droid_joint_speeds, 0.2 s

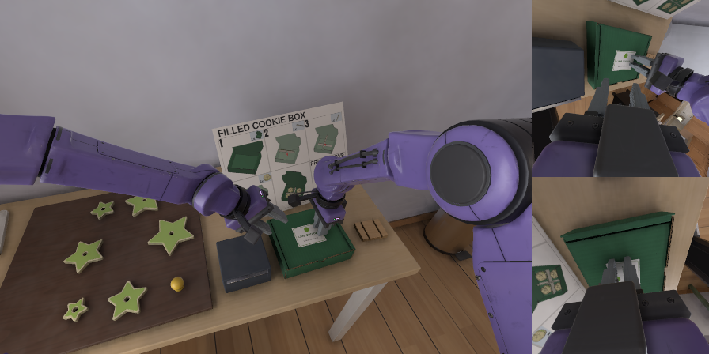R joints 126 -10 12 85 6 -47 100, 545 -111 64, 0 0 -100, -93 -38 0, 16. L joints 133 27 37 117 129 14 -113, 481 18 164, 25 -58 -77, 29 -72 63, 40. Torso joints 809. Base. Head 5 45. Camera 131 7 667, 70 6 -71, 9 -100 0

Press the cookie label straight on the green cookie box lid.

[0.09, -0.27, 0.15, 0.05, 0.08, 0.01, 0.24, 0.83, 0.42, 0.46, -0.20, 0.08, -0.07, 0.87, -0.64, 0.58, 0.004, 0.002, 0.000, 0.00, 0.00, 0.00]
